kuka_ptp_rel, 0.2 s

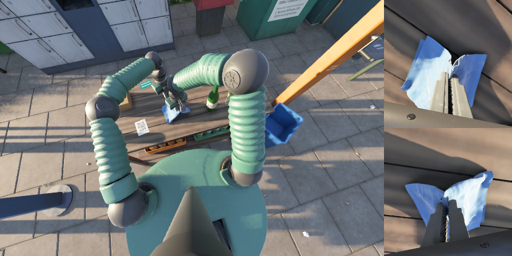R joints 1 33 27 110 -28 33 21, 491 -38 915, 16 5 -99, -37 93 -1, 7. L joints 7 69 59 61 -47 79 -116, 568 -4 916, -14 -7 -99, 38 -92 1, 4. Torso joints 639. Base. Camera 88 -16 1600, 35 -10 -93, -28 -96 0

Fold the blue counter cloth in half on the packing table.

R: PTP_REL {A1 -1.65, A2 -4.00, A3 -0.78, A4 -0.78, A5 -1.70, A6 4.96, A7 1.45}
R: GRIP(5.2)
L: PTP_REL {A1 1.73, A2 -2.20, A3 2.73, A4 0.41, A5 2.18, A6 -0.72, A7 -0.90}
L: GRIP(0.0)
